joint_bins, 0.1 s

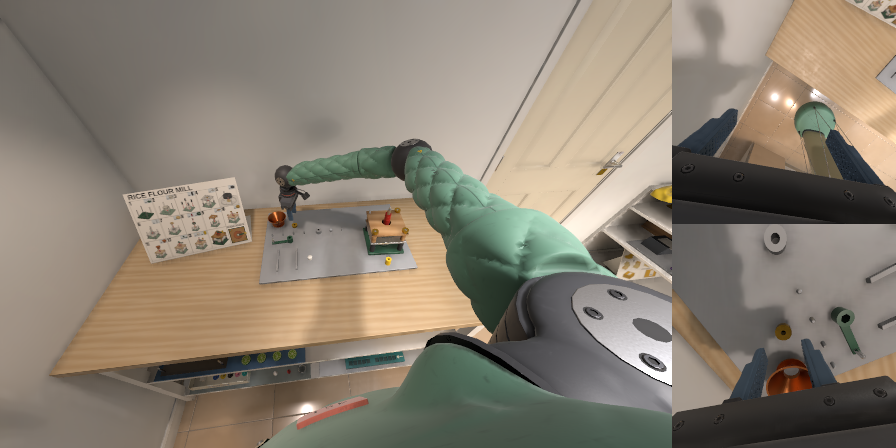R joints 79 30 -103 71 -94 68 -13, 924 -195 97, 0 0 -100, -82 57 0, 43. L joints -1 112 14 112 115 -92 26, 588 556 633, 0 0 -100, 0 -100 0, 110. Torso joints 909. Base. Head -26 45. Camera 137 -33 811, 63 -32 -71, -44 -90 1

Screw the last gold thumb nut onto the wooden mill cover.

125 126 128 124 127 125 126 100 128 128 128 128 128 128 128 255 128 128 128 128 128 128
